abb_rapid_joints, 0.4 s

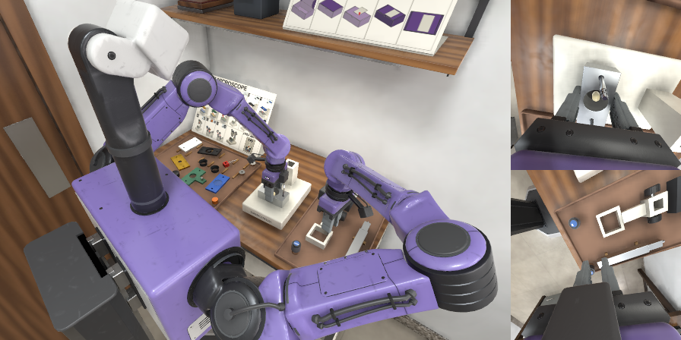R joints 130 43 51 115 -43 -84 -8, 451 -170 172, 0 0 -100, 100 0 0, 22. L joints 135 -13 15 96 9 -44 -44, 502 93 75, 0 0 -100, 98 22 0, 52. Torso joints 824. Base. Camera -64 -403 812, 53 55 -64, 72 -69 0
T_ROB_R: MoveAbsJ [129.7,42.8,50.8,114.6,-43.2,-83.9,-8.0], vmax, fine, tool0;
T_ROB_R: g_MoveTo 22.3;
T_ROB_L: MoveAbsJ [135.3,-12.7,14.9,95.9,8.6,-44.4,-44.3], vmax, fine, tool0;
T_ROB_L: g_MoveTo 51.7;
Set_torso [824.0];
Set_base [0.0,0.0,0.0];

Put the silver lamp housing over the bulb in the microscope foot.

T_ROB_L: MoveAbsJ [135.0,-12.7,14.8,95.9,8.5,-44.0,-44.4], vmax, fine, tool0;
T_ROB_L: g_MoveTo 66.7;
Set_base [-0.1,0.0,0.0];
